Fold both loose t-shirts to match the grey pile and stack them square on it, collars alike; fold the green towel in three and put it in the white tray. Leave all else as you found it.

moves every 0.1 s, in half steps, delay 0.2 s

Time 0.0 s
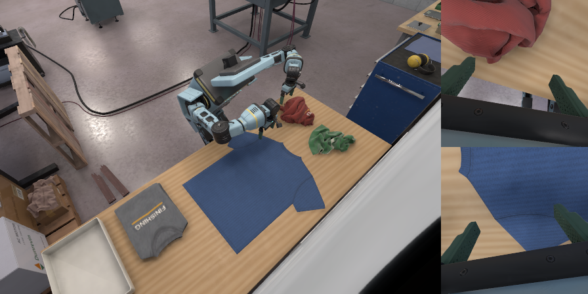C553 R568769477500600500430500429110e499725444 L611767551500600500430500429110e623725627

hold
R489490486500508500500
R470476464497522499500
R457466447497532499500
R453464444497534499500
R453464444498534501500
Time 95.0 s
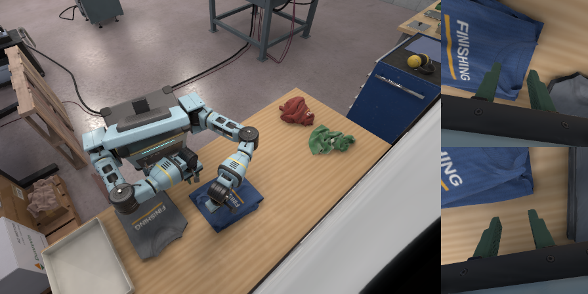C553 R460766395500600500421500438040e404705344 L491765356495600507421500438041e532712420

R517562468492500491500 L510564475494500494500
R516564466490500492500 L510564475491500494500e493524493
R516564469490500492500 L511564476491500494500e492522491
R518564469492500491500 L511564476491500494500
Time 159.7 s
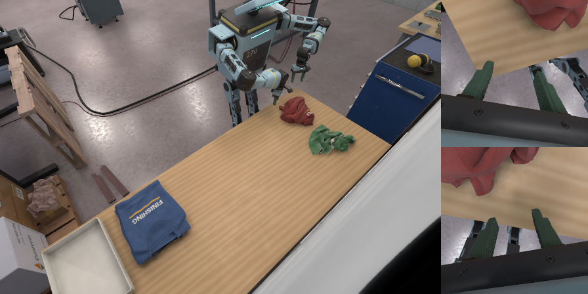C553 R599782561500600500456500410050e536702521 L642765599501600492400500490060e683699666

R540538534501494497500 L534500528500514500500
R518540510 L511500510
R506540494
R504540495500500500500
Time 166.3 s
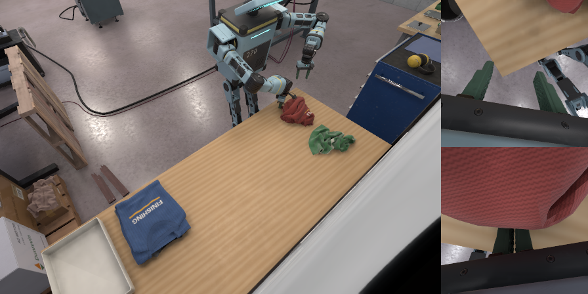C553 R611803569500600500460500408005e550717534 L651765607500600491400500503060e684696680

R496480498498500501500
R496480498
R493478497
R477476486501504502500
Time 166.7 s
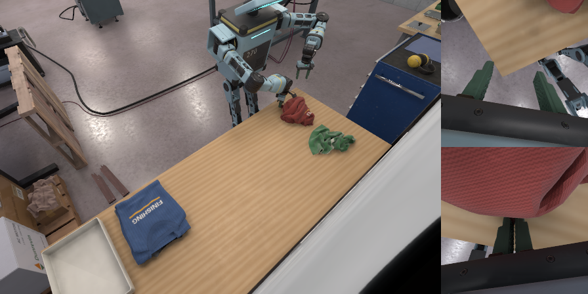C553 R610800569500600500460500408005e550715532 L651765606500600491400500503060e684696680

R460474471501508502500
R451474464500512500500
R450474465500512500500
R450474465500512500500
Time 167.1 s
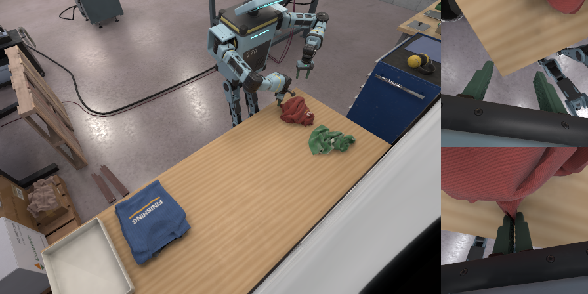C553 R605795566499600500457500410005e546711528 L651765607500600491400500503060e684696680

R451474464500512500500
R453482463501512502500
R455490460501510502500
R455496460500510500500
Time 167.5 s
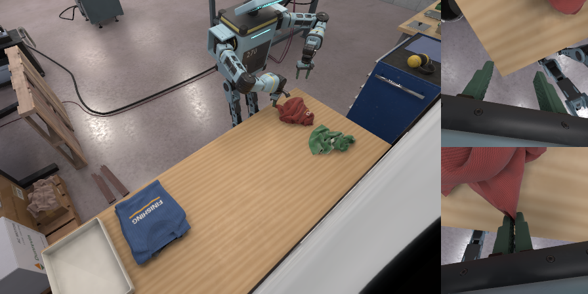C553 R595789559500600500449500414005e534707521 L651765607500600491400500503060e684696680

R456496457500510500500
R456496457500510500500
R456496457498510501500
R457496458498510501500
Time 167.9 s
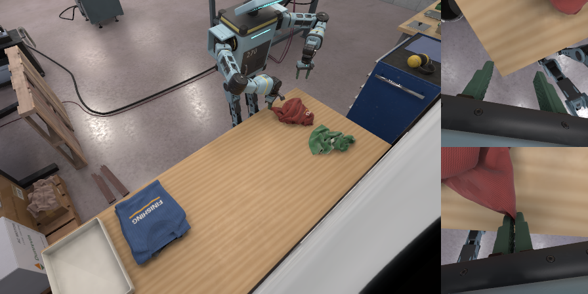C553 R585787550500600500443500418005e522704516 L651765607500600491400500503060e684696680

R457496458501510502500
R456496457501510502500
R458496460500508500500
R473498477500506500500
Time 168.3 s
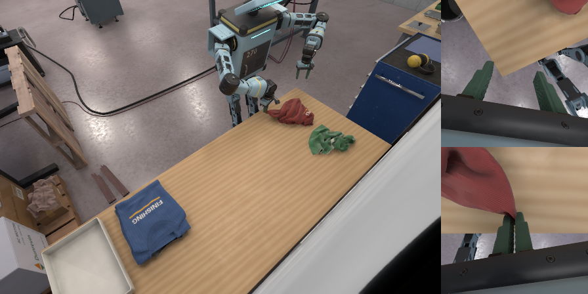C553 R575786541499600500437500422005e510702514 L651765607500600491400500503060e684696680

hold
hold
hold
hold
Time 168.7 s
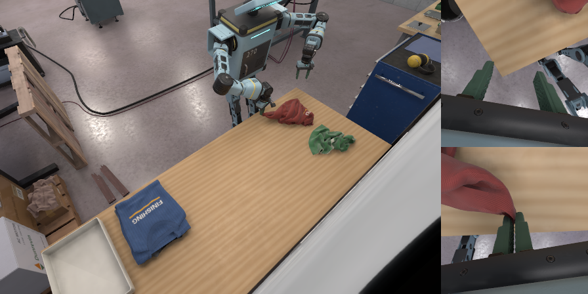C553 R569786536499600500434500425005e503701513 L650765607500600491400500503060e684696680

hold
hold
L478512483500488500510
L454526465500474500500
L443530458500468500500
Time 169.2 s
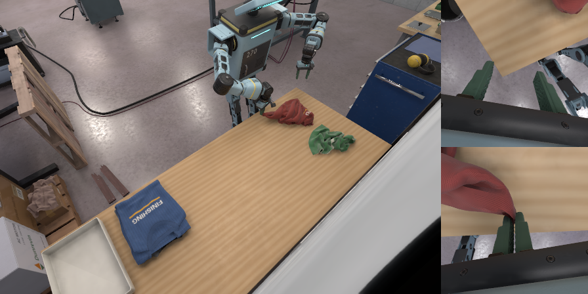C553 R570786536499600500434500425005e503701513 L651765607500600491400500503060e684696680

R499500498 L443528458500468500500
L444528460500470500500
L442530461500470500500e482528424
L444530460500468500500e479526426
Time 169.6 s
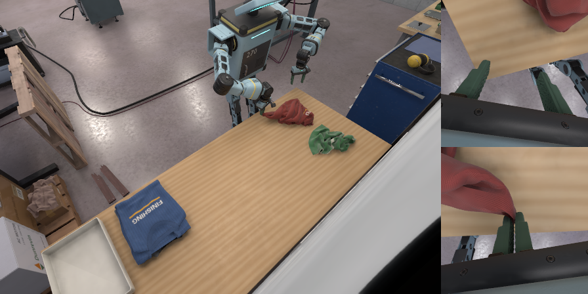C553 R570786536499600500434500425005e503701513 L640771599502600492402500482070e683702666

L444530457500468500500
L441530459498470501500
L444528460497470499500
L445528461500470500500
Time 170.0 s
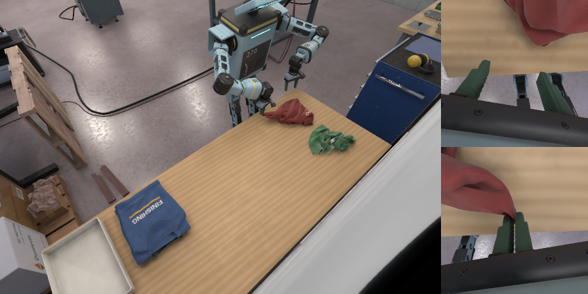C553 R570786536499600500434500425005e503701513 L627778590504600493408500460070e678708649

L448528462500470500500
L466518476500482500500
hold
hold
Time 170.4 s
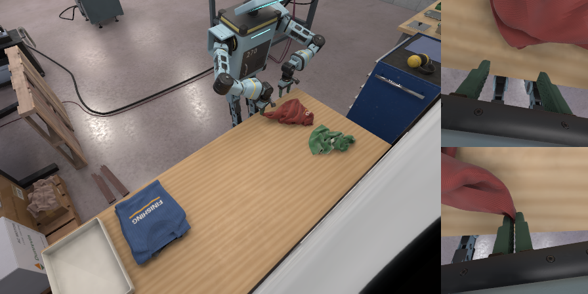C553 R570786536499600500434500425005e503701513 L615784582505600494420501440070e670716636

hold
hold
hold
R498474489499500498500
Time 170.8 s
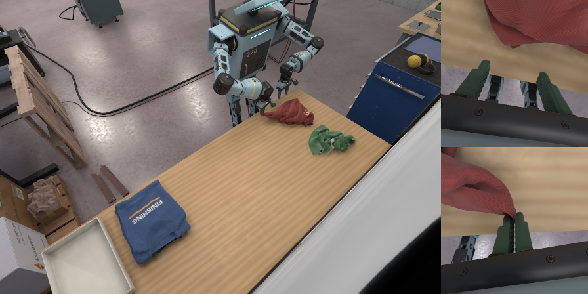C553 R570786536499600500434500425005e503701513 L614784581505600494421500438070e669717635

R498448478498500497500e479464497
R496436472498500497500
R495440473498500497500
R496440472498500497500
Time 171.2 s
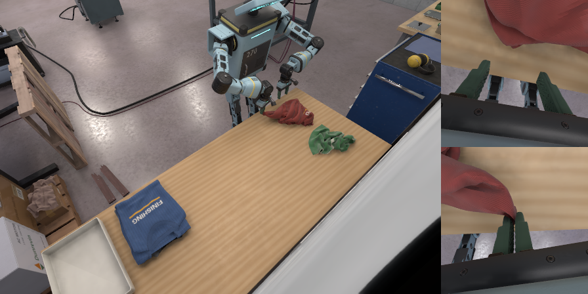C553 R569780534501600499434500425005e501698513 L614784581505600494421500438070e669717635

R496438472496500498500
R497438473496500498500
R497438473498502497500
R497438473
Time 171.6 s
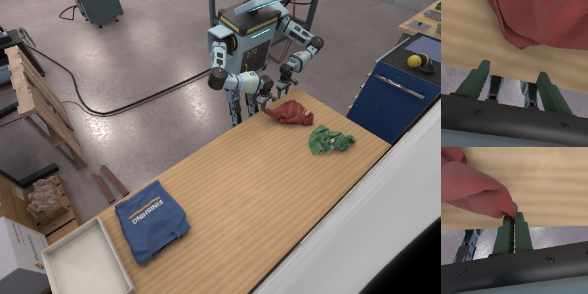C553 R568767528503600497434500425005e495691513 L614784581505600494421500438070e668717635

R497438473498500497500
R497438473
R496442474498500497500e483472503
R498464482
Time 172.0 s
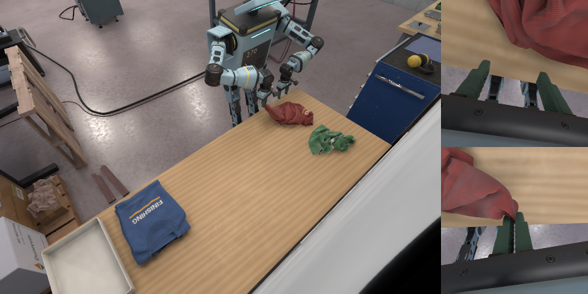C553 R568753522506600496434500425005e490685514 L614784581505600494421500438070e668717635

R500488496
hold
hold
hold
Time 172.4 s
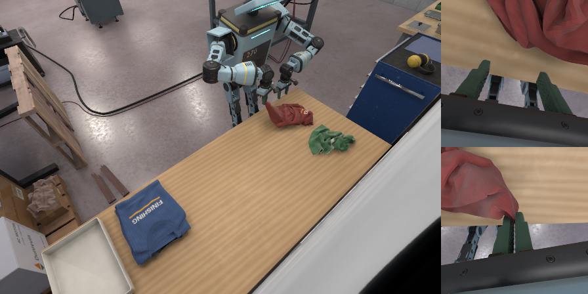C553 R567746518507600495434501425005e487681514 L614785581505600494421500438070e669718635

hold
hold
hold
hold
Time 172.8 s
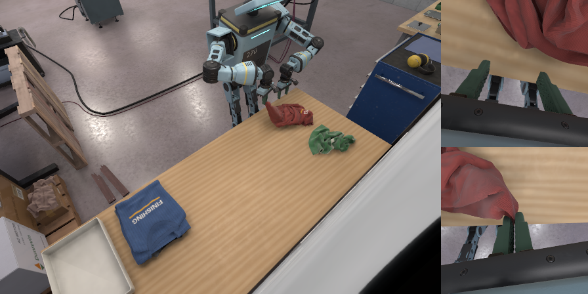C553 R567745519507600495434501425005e488681514 L614784581505600494421500438070e669718635

hold
hold
hold
hold
